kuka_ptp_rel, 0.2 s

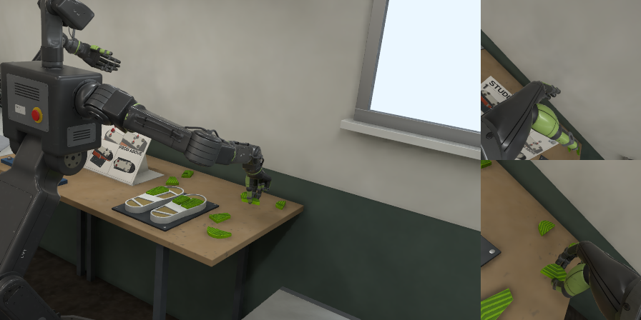R joints 43 72 -57 82 79 -38 -1, 513 -468 867, 1 -1 -100, 99 15 1, 27, tips 16 25 124, 24 68 125, 7 67 125, -10 40 59, -21 40 54. L joints 43 52 2 114 73 -78 108, 517 269 1263, 43 -89 -16, -78 -45 43, 96, tips 15 12 123, 21 -106 124, 4 -106 125, -13 -107 122, -28 -104 102. Torso joints 458. Base. Camera -969 -1342 1545, 80 51 -30, 56 -82 9

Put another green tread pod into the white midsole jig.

R: PTP_REL {A1 -1.12, A2 1.48, A3 0.41, A4 2.13, A5 5.09, A6 0.40, A7 -7.61}
R: GRIP(12.4)
R: SET_little({little_x -0.3, little_y 0.3, little_z -1.4})
